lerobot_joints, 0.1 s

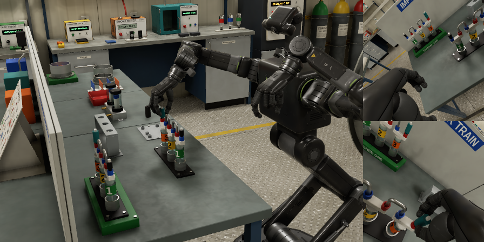R joints 112 35 -92 103 70 -80 71, 541 -105 171, 3 1 -100, 100 -1 3, 15, tips 15 32 124, 24 61 125, 6 64 125, -10 43 56, -22 42 51. L joints 134 77 -79 136 100 -99 60, 309 275 256, 0 0 -100, -100 0 0, 56, tips 15 -11 125, 24 -82 125, 7 -82 125, -10 -40 66, -21 -39 60. Torso joints 252. Base. Camera 1013 1321 706, -34 -87 -36, -93 37 -3
{"right_j1.pos": 111.9, "right_j2.pos": 35.1, "right_j3.pos": -92.2, "right_j4.pos": 102.8, "right_j5.pos": 69.6, "right_j6.pos": -79.6, "right_j7.pos": 70.6, "right_grip.pos": 16, "right_thumb_x.pos": 15.0, "right_thumb_y.pos": 31.9, "right_thumb_z.pos": 124.5, "right_index_x.pos": 24.4, "right_index_y.pos": 60.5, "right_index_z.pos": 125.4, "right_middle_x.pos": 6.4, "right_middle_y.pos": 63.7, "right_middle_z.pos": 124.7, "right_ring_x.pos": -10.3, "right_ring_y.pos": 42.7, "right_ring_z.pos": 56.3, "right_little_x.pos": -21.9, "right_little_y.pos": 41.7, "right_little_z.pos": 51.3, "left_j1.pos": 134.1, "left_j2.pos": 76.7, "left_j3.pos": -79.0, "left_j4.pos": 136.1, "left_j5.pos": 100.3, "left_j6.pos": -99.1, "left_j7.pos": 60.2, "left_grip.pos": 58, "left_thumb_x.pos": 15.2, "left_thumb_y.pos": -10.9, "left_thumb_z.pos": 124.6, "left_index_x.pos": 24.2, "left_index_y.pos": -82.4, "left_index_z.pos": 125.4, "left_middle_x.pos": 6.7, "left_middle_y.pos": -81.7, "left_middle_z.pos": 124.8, "left_ring_x.pos": -10.2, "left_ring_y.pos": -40.2, "left_ring_z.pos": 65.8, "left_little_x.pos": -21.3, "left_little_y.pos": -38.9, "left_little_z.pos": 59.6, "t1.pos": 251.9, "forward.pos": 0.0, "left.pos": 0.0, "turn_left.pos": 0.0}

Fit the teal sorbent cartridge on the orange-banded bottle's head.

{"right_j1.pos": 113.7, "right_j2.pos": 34.8, "right_j3.pos": -92.2, "right_j4.pos": 101.9, "right_j5.pos": 71.4, "right_j6.pos": -80.0, "right_j7.pos": 69.8, "right_grip.pos": 24, "right_thumb_x.pos": 15.0, "right_thumb_y.pos": 25.4, "right_thumb_z.pos": 124.5, "right_index_x.pos": 23.9, "right_index_y.pos": 67.5, "right_index_z.pos": 125.4, "right_middle_x.pos": 6.4, "right_middle_y.pos": 69.6, "right_middle_z.pos": 124.8, "right_ring_x.pos": -10.3, "right_ring_y.pos": 42.3, "right_ring_z.pos": 58.2, "right_little_x.pos": -21.2, "right_little_y.pos": 40.8, "right_little_z.pos": 52.1, "left_j1.pos": 133.9, "left_j2.pos": 76.9, "left_j3.pos": -79.2, "left_j4.pos": 136.3, "left_j5.pos": 100.1, "left_j6.pos": -98.9, "left_j7.pos": 60.2, "left_grip.pos": 59, "left_thumb_x.pos": 15.2, "left_thumb_y.pos": -11.0, "left_thumb_z.pos": 124.6, "left_index_x.pos": 24.2, "left_index_y.pos": -83.1, "left_index_z.pos": 125.3, "left_middle_x.pos": 6.7, "left_middle_y.pos": -81.8, "left_middle_z.pos": 124.9, "left_ring_x.pos": -10.3, "left_ring_y.pos": -40.2, "left_ring_z.pos": 65.0, "left_little_x.pos": -21.0, "left_little_y.pos": -38.8, "left_little_z.pos": 59.7, "t1.pos": 253.2, "forward.pos": 0.2, "left.pos": -0.1, "turn_left.pos": 0.0}
